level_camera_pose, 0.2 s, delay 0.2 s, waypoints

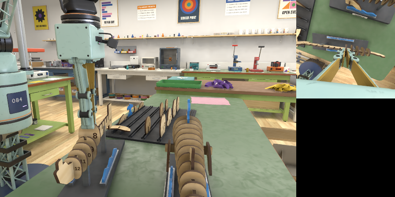R -162 174 513, 0 100 2, -4 2 -100, 5. Camera 363, 0 22 98, 100 0 0
R460544378500600502496502400005

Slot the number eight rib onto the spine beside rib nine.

R460547378500600500496500400000
